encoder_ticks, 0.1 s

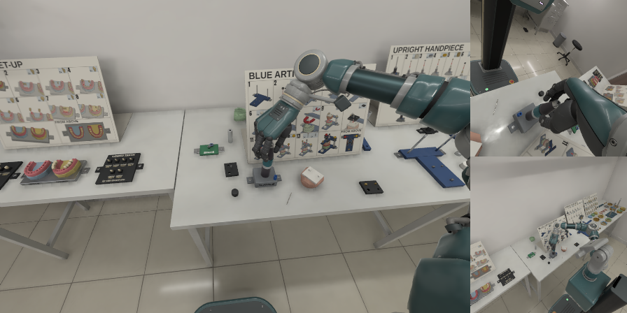R joints 104 51 -105 93 138 -81 -85, 469 -142 133, -3 3 -100, -51 86 4, 30, tips 15 24 124, 24 69 125, 6 69 125, -10 41 62, -22 40 55. Torso joints 558. Base. Head -6 49. Camera 131 -11 517, 65 -6 -75, -10 -100 0
3230,2633,852,3111,3613,1131,1080,30,15,24,124,24,69,125,6,69,125,-10,41,62,-22,40,55,558,0,0,2048,1984,2603

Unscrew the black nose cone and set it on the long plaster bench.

3275,2734,814,3235,3550,1340,1354,29,15,24,124,24,70,125,7,69,125,-10,42,64,-21,39,59,559,0,0,2048,1984,2603
